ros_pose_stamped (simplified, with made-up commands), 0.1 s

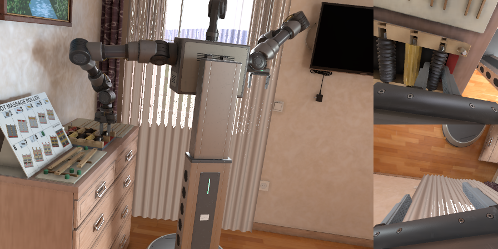R 344 -451 347, 0 0 -100, 0 100 0, 110. L 210 493 36, 0 1 -100, -36 -93 -1, 27. Base. Camera -1693 612 601, 93 -28 -24, -26 -96 11
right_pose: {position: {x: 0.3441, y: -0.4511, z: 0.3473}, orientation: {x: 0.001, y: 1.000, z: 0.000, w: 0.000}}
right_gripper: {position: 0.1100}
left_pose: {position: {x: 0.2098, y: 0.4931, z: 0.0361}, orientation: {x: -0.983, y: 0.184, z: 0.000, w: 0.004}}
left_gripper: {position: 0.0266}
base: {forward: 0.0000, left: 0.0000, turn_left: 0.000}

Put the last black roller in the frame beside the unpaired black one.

right_pose: {position: {x: 0.3443, y: -0.4511, z: 0.3473}, orientation: {x: 0.001, y: 1.000, z: 0.000, w: 0.000}}
left_pose: {position: {x: 0.2098, y: 0.4933, z: 0.0360}, orientation: {x: -0.983, y: 0.183, z: 0.000, w: 0.004}}
left_gripper: {position: 0.0416}
base: {forward: 0.0001, left: 0.0000, turn_left: 0.000}
